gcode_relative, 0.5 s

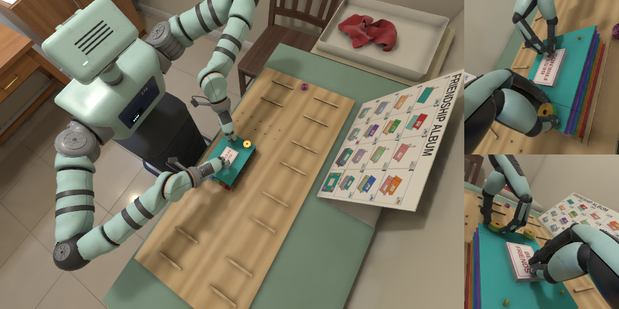R 510 -24 866, 0 48 -88, 62 69 38, 0, tips 12 35 104, 19 42 105, 3 41 105. L 473 76 861, -1 2 -100, -82 57 2, 18, tips 15 -25 104, 18 -55 105, 3 -56 105. Base. Camera 739 -164 1551, -29 24 -93, 84 53 -13

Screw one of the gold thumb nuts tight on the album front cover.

T2 G91 G1 X0.0 Y1.8 Z0.1 A-0.4 B-0.1 C-56.1 S3.0
T2 M100 (index) -0.1 0.9 0.0
T2 M100 (middle) -0.7 2.0 -0.4
